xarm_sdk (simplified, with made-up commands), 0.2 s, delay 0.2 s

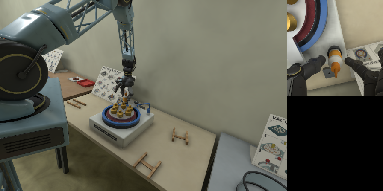R 617 455 148, 1 3 -100, -14 99 3, 49, tips 0 -37 176, 30 111 167, 0 35 178, -30 115 165. Base. Camera 162 -456 630, 52 75 -41, 85 -51 13
arm.set_servo_cartesian([617.4, 454.8, 148.2, 178.4, 0.5, -172.2])
arm.set_gripper_position(272)
arm.move_thumb(0.0, -37.0, 175.9)
arm.move_index(30.3, 111.2, 167.0)
arm.move_middle(0.0, 35.1, 177.9)
arm.move_ring(-30.3, 115.3, 165.0)
base.move(0.0, 0.0, 0.0)

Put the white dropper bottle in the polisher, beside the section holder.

arm.set_servo_cartesian([617.6, 455.3, 172.1, 178.4, 0.5, -172.2])
arm.set_gripper_position(299)
arm.move_thumb(0.0, -41.1, 175.9)
arm.move_index(30.3, 123.9, 157.4)
arm.move_middle(0.0, 39.1, 177.9)
arm.move_ring(-30.3, 124.1, 156.6)
